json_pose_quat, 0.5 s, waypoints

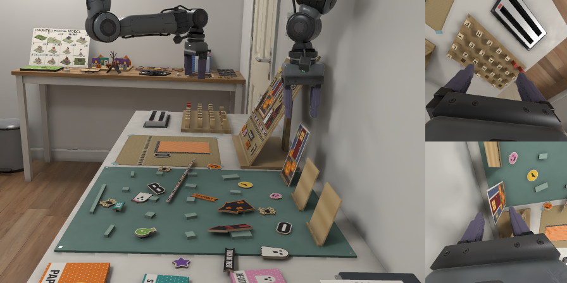R 360 -408 989, 6 -3 -100, -87 50 -6, 55. L 430 259 993, 0 0 -100, 0 100 0, 94. Base. Camera -387 -1173 1214, 52 81 -29, 85 -53 4
{"right": {"position": [0.360, -0.408, 0.989], "rotation": [0.017, -0.501, 0.865, -0.027], "gripper": 0.055}, "left": {"position": [0.430, 0.259, 0.993], "rotation": [0.000, 0.000, 1.000, 0.000], "gripper": 0.094}, "base": [0.000, 0.000, 0.000]}

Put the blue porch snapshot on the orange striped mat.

{"right": {"position": [0.360, -0.408, 0.960], "rotation": [0.018, -0.501, 0.864, -0.032]}}
